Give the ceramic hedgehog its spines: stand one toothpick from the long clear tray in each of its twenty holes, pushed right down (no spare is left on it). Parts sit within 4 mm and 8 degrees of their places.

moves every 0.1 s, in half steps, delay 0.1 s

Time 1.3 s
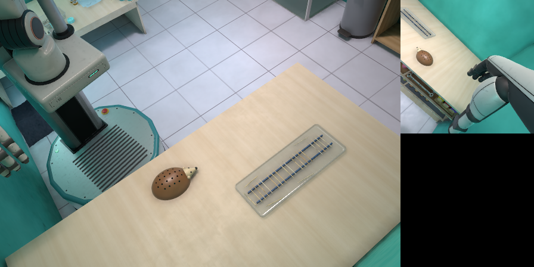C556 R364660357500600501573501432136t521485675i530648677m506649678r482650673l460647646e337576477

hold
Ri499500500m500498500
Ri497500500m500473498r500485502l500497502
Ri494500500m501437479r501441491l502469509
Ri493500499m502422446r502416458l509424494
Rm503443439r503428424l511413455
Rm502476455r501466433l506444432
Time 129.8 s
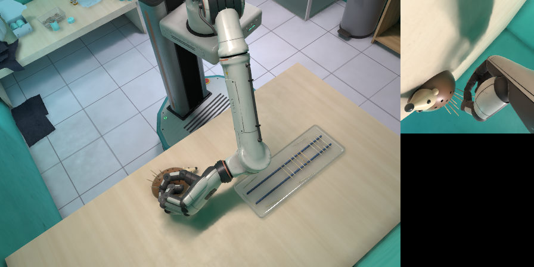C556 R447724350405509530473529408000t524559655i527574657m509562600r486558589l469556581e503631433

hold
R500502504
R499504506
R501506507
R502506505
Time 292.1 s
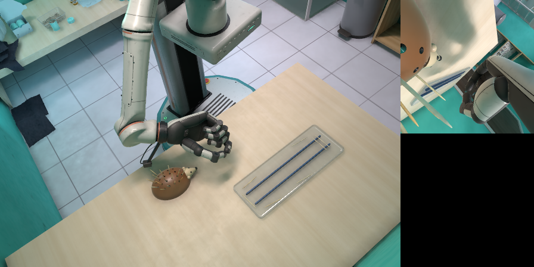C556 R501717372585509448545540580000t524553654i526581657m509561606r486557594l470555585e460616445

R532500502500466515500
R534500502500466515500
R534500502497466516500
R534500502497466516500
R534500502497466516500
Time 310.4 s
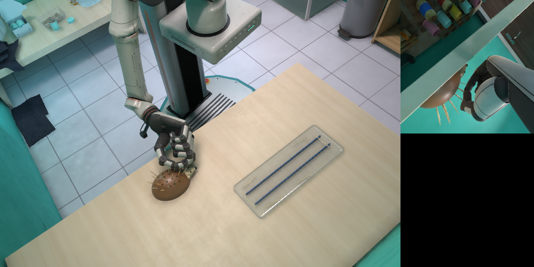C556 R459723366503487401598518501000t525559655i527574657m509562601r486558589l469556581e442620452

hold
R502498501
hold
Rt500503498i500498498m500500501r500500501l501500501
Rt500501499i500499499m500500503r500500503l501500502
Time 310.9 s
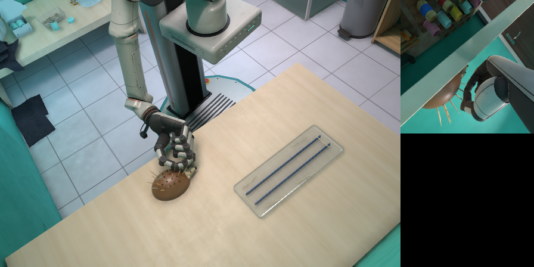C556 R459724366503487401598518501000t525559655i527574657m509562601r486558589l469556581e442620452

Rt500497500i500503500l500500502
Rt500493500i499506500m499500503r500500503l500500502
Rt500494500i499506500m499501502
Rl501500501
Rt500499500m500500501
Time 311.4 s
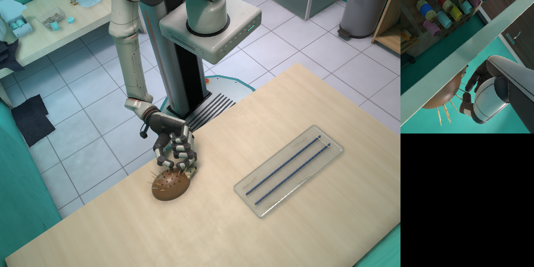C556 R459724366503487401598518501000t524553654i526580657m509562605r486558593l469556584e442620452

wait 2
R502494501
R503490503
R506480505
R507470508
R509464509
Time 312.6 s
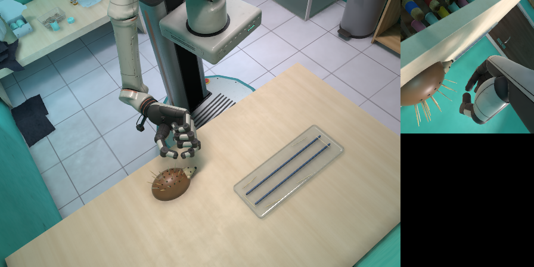C556 R465713369516490402597521514000t524552654i526580657m509562605r486558593l470556584e446611458

R532494508507462510500
R531496505505462509500
R531498505507462510500i501500500
R533498504506462511500
R533498504506464511500
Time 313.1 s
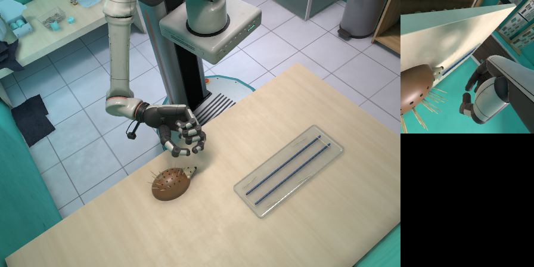C556 R475713371549500413584527547000t524552654i527580657m508562605r486558593l470556584e448610457

R535500505506464511500
R535500505505464513500
R536500503504464515500
R534500502504464515500
R537500501504464515500
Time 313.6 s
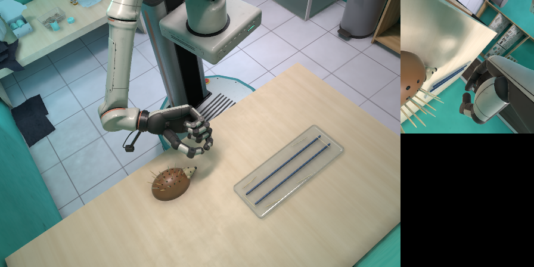C556 R486713374575511434559533573000t524552654i527580657m508562605r486558593l470556584e453612452

R537500501502466514500i499500500m501500500
R539500502501466516500
R539500502501466516500
R539500502501466518500
R539502502499466517500
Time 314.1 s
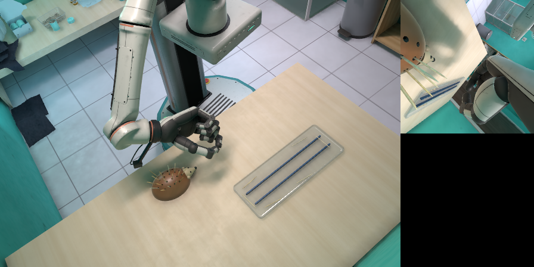C556 R496715376589525462527538589000t524552654i526581657m509562605r486558593l470556584e460614446

R540502503499466517500
R542502504498466519500
R542500504495468520500
R542500504495468520500
R542500504495468520500
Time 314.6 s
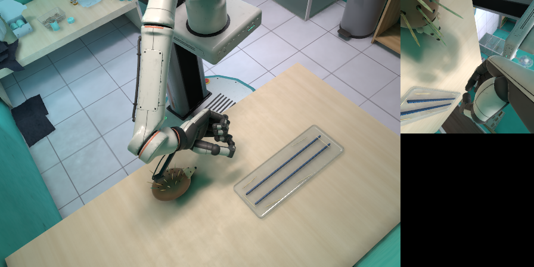C556 R507716378591541490491541591000t524552654i526581657m509562605r486558593l470556584e471616442

R544502505493468519500
R544502505492468518500
R544502505492468518500
R543502507492468518500
R545502507489468519500
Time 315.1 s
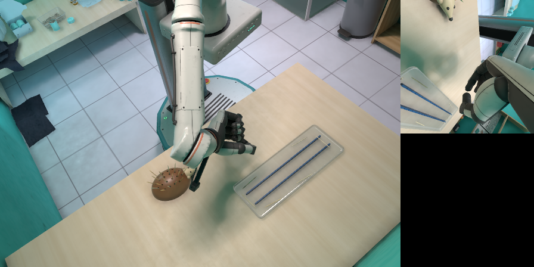C556 R518718380581557514457542580000t524552654i526581657m509562605r486558593l470556584e484616440

R545502507487470518500
R545502507485470517500
R545502507485468517500
R547502508486468516500
R546502510484470515500
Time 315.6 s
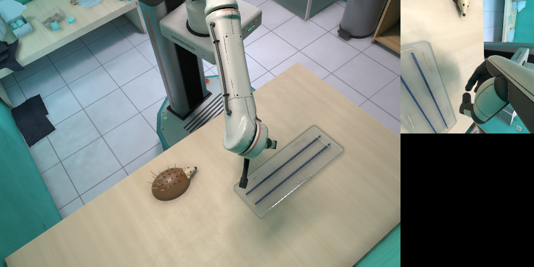C556 R529720382564571529429541557000t524552654i526581657m509562605r486558593l470556584e498614442

R546504510482470516500
R545504512482470516500
R545506512483470514500
R543504511482472511500
R529502509488482508500
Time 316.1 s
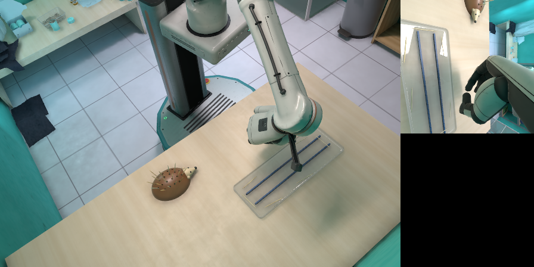C556 R541723385544584532411537526000t524552654i526581657m509562605r486558593l470556584e510610448

R509498504495494502500
hold
hold
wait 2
R497498503
R495500502
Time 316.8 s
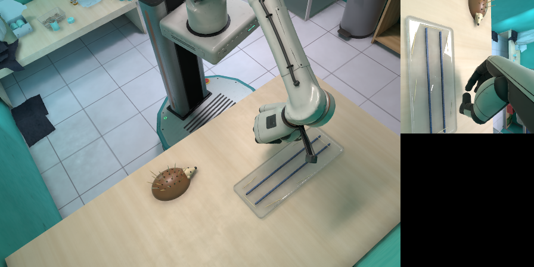C556 R543723385541586531409536520000t524552654i526581657m509562605r486558593l470556584e513608450

hold
hold
hold
R519500507491488505500
R539504511482474510500
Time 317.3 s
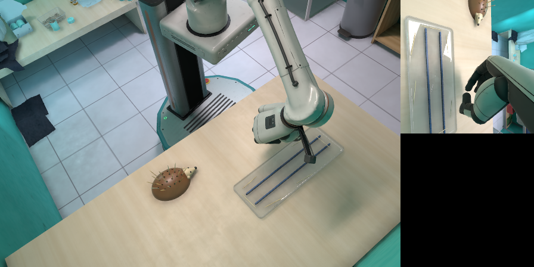C556 R543723385540586531409536519000t524552654i526581657m509562605r486558593l470556584e513608450

R548506515480468511500
R544506514478470510500
R542508513477470507500
R544508514477470507500
R544510514478470505500
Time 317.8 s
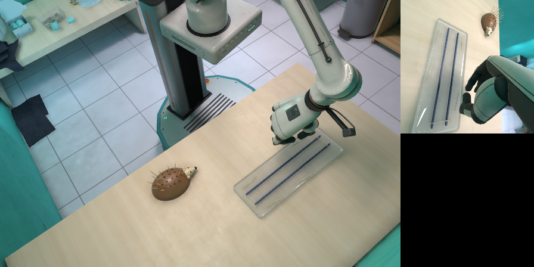C556 R554726388525594523405528485000t524552654i526581657m509562605r486558593l470556584e521604459

R544510514479470503500
R542510515477470503500
R542512515477468503500
R541514517478468501500
R538518513478470501500
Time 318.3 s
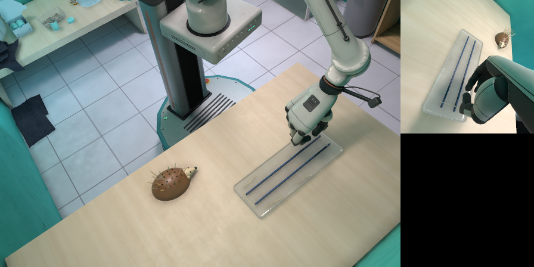C556 R566730390516598509414519453000t524552654i526581657m509562605r486558593l470556584e527600468

R534522511478472499500
R532526512481476498500
R518516508489486499500
R505504504
hold
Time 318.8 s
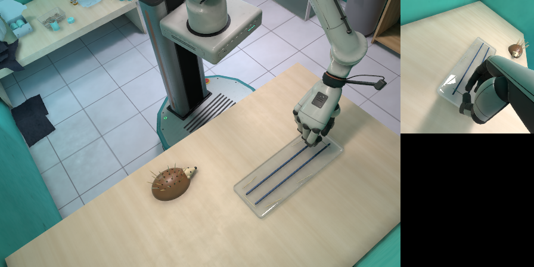C556 R574736392515599498426510434000t524552654i526581657m509562605r486558593l470556584e531599473

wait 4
R498498499
hold
hold
R497500501
hold
R497502501
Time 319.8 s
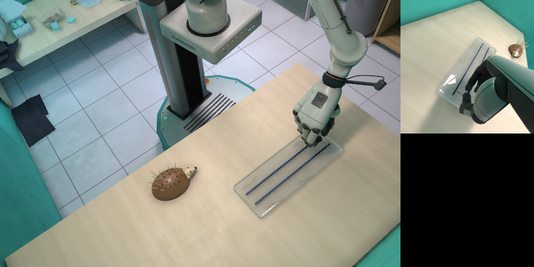C556 R573736392515599498426510434000t524552654i526581657m509562605r486558593l470556584e530599473

R497508501
R497514503
R498516504
R499512502
R497508501
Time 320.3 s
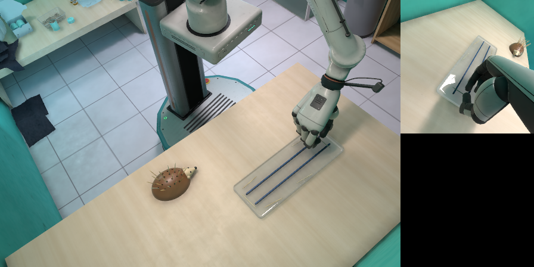C556 R573739392515599498426510434000t524552654i526581657m509562605r486558593l470556584e531600472

R497504501
R497504501
R499504502t500505500i500495500
hold
Ri500495500
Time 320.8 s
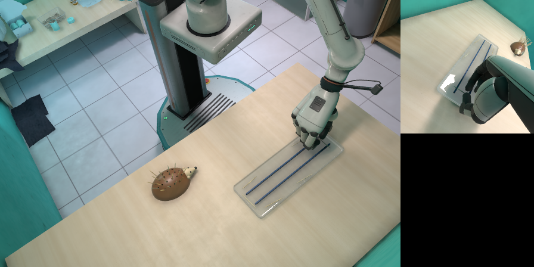C556 R573741392515599498426510434000t524553654i526580657m509562605r486558593l470556584e532601471

Rt500499500i500499500
R498500499t501502498i501497498m500500499r500500499
Rm500500497r500500498l500500498
Rt500504499i500496498r500500497
R497498501i500497499m500500497l500500498
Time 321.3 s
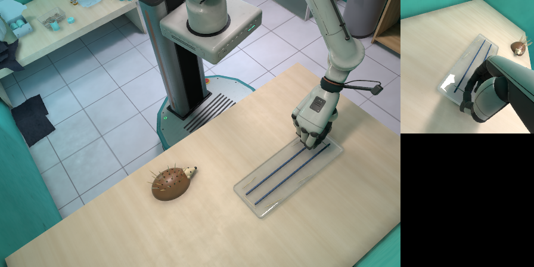C556 R573741392515599498426510434000t525557654i527575656m509562604r486558593l470556584e532601471

R497496501t500501500i500499500m500500496r500501496l500501497
R497492501l500501497
R500486500m500500497r500501497l501501497
R502480496m500500498r499500498l501500498
R506476492t500504498i500496498l501500499
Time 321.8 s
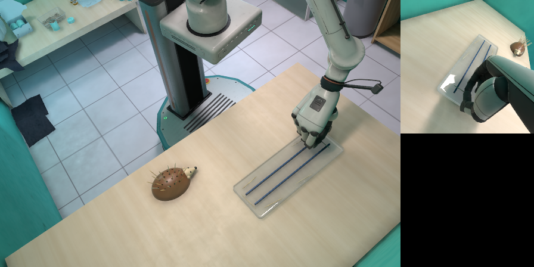C556 R573740392515599498426510434000t525557654i527575656m509562599r486558588l469557579e532600471

R508476488t501505498i501495498
R507480490t500506498l500500501
Ri501495497
R500496500t501507497i501494496
Rt501507497i501493496l501500499
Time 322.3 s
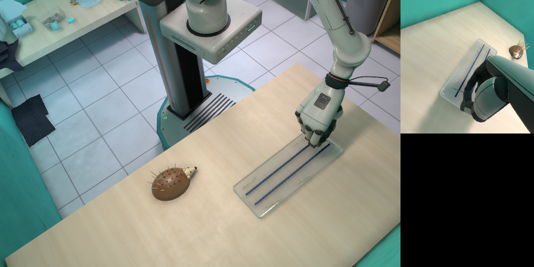C556 R575735390515599498426510434000t524558654i527574656m509562597r485558587l469557579e531600472

Rm500501499
Rt501508496i501492496r500501499
R498496499500498500500t501509496m500501497r500501497l500501497
R492480490504492506500i502491495m500500496r500501496
R485464480507484514500m500500496r500501496l501501497
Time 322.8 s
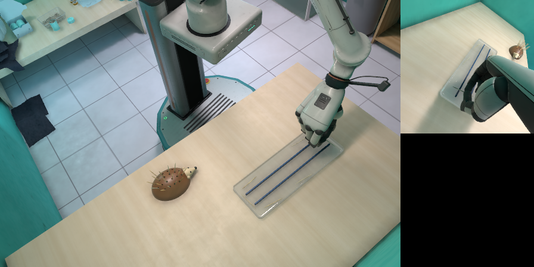C556 R575735390515599498426510434000t524558654i527574656m509563596r486559585l469557577e531600472

R482462472509478519500t502510495i502490494m500500496r500501497l501501497
R482474472510476522500t502511495i502489494m500501497r500501497
R481480469510474522500t502512494r500502498
R481484469510474522500i502488493r500501500
R480486471509476524500t502513493m500500501l500500501
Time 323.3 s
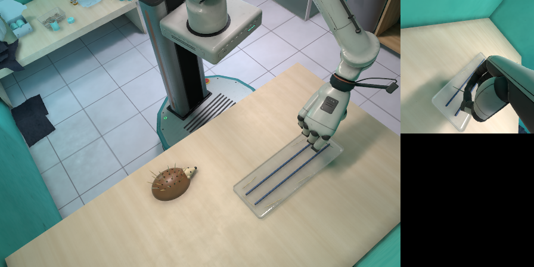C556 R570727383497600508440505420000t524558654i527574656m510564590r486560580l469559573e530600469

R482488472509476524500i503487492m500500502r500500501
R482490472508476521500t502514493i503486492r500500501l501499501
R481490469508476521500t502515492l501499501
R480492471510476522500t503515492i503485491
R482494472510474522500t503516491
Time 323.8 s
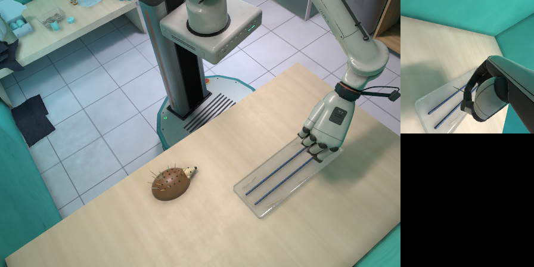C556 R564724375473595514459502409000t524558654i527574656m510564592r486560582l469558574e531605465

R481496474510474522500i503484490
R479496473507474523500t503517491i503484490
R479496473508476521500t503518490i503483489m500500499l500501499
R481498474510476522500r499500499
R481500474508474521500t503519489i504483489
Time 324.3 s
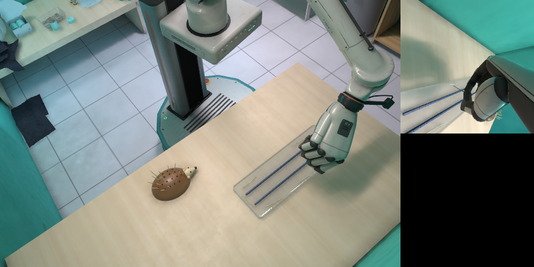C556 R557722367450586514481506402000t524559654i527573656m510564592r486560582l469558574e533610460

R481504474508474521500
R480506476510476522500m500500499r500501499
R480512476510476522500
R482520476507476519500
R484526482506480516500
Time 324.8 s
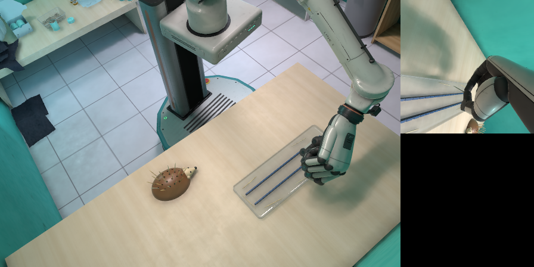C556 R551723359431572508503514401000t524559655i527573656m510564591r486561581l469559574e535616456

R491518491
R496506498501496503500
hold
R499498502498500499500t503516491i503485491m499500499r500500499l500500499
Rt502512493i502489494m500501497r500501497l500501498
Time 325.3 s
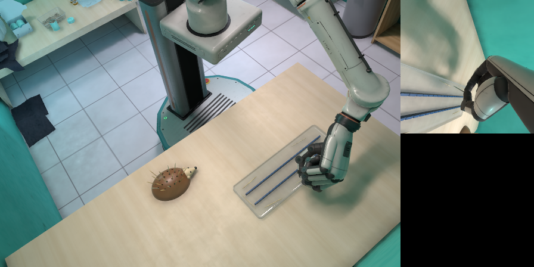C556 R549727357425566504511518402000t524559655i527573656m510564590r486561581l469559574e535619454

Rt502509494i502492495m500501498
Rt502509495r500501499
Rm500500501
R495500497
R486506492
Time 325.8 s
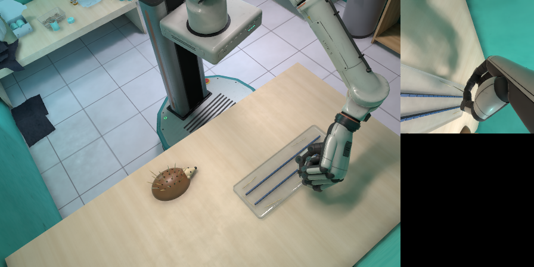C556 R549727357425566504511517402000t525559655i528573656m510565588r486562579l468560572e535619455

R481510489t501509495i501492496r499500501l501499501
R481512489
R486512492
R494514495
R498514499
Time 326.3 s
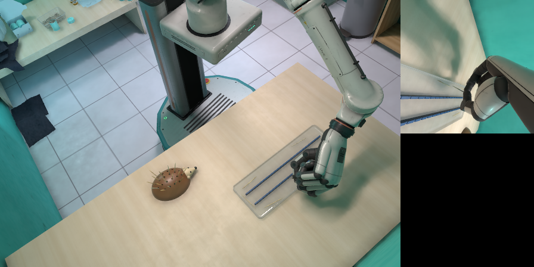C556 R545730354425566504511518402000t525559655i528573656m509564589r485561580l469559573e534621452

R499514502
R498508504
R496504505
R495500506t501508495i501494496m500499501
R495500506t500505497i500497498m500499502r500499501l501499501
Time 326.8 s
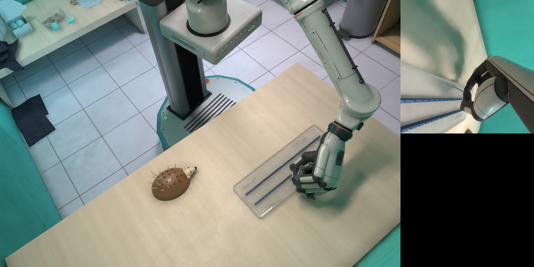C556 R545733354425566504511517402000t525559655i528573656m509564589r485561580l469559573e535622452

R495498506t500503498i499498499m500499504r500498503l501499503
R495498506m500499505r500498505l501498504
R496498505i500498499m500499505l501499504
Rm499499504r500499503l501499503
R500494500
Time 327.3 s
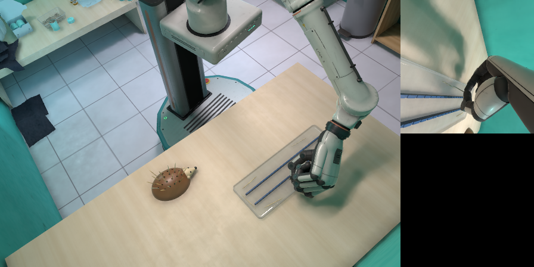C556 R544733355425566504511517402000t524559655i527573656m510562594r485559584l469557577e534621452

R500488500
R501478498
R500468500m500500502r500500501l501500501
R499470502
hold
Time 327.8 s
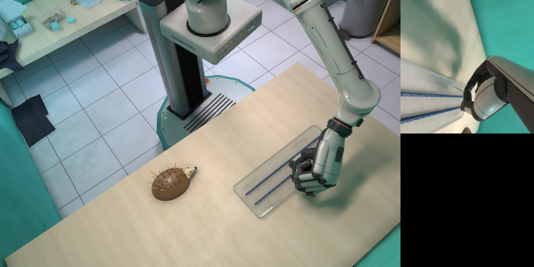C556 R544729355425566503511517402000t524559655i527573656m509562597r486559586l469557578e534619453

hold
hold
R485480489
R467466476
R445468462500500500500
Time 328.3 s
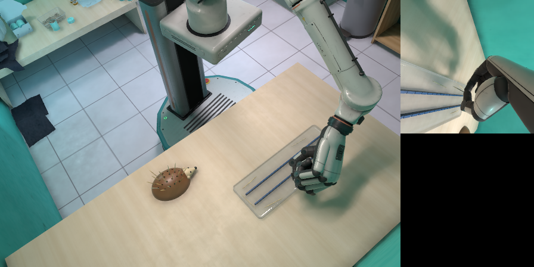C556 R543726354425566503511517402000t524559655i527573656m509561598r486559587l470557579e533618454

R433484454501498503500
R431496449
R439508455r500499501
R455520468499500502500m500500502l500500501
R470526480
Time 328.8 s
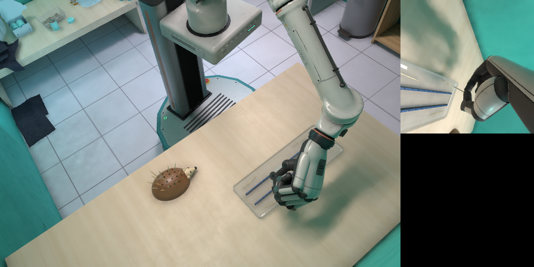C556 R527723342424565504511519402000t524559655i527573656m509561598r486558587l470557579e525618448

R486520492r500500501
Rl501500501
R499498502
Rm500501500l501500500
Rr500500499
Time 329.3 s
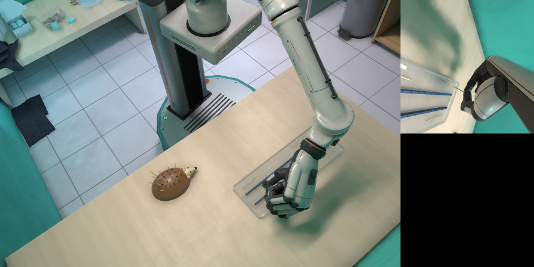C556 R523727339424564504511518402000t524559655i527573656m509561599r486558589l470556580e524621446

R492502494m500501499l500500499
R486508487
R481512485
R483512485
R490514493
